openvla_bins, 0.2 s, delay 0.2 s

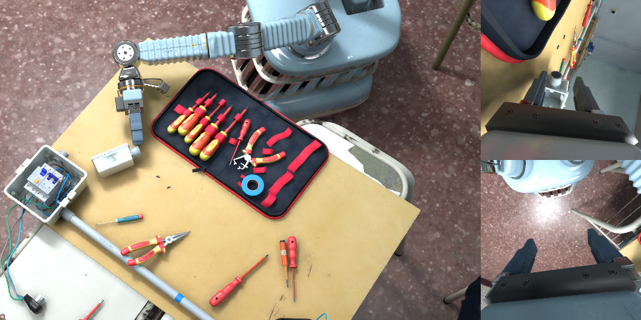R -43 -613 1945, -1 38 92, 26 90 -37, 94. L -269 -56 1853, 14 99 -9, 15 -11 -98, 49. Camera 2510, 1 -38 -92

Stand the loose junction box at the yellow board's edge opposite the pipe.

128 128 128 128 128 128 255 129 135 127 128 129 127 133
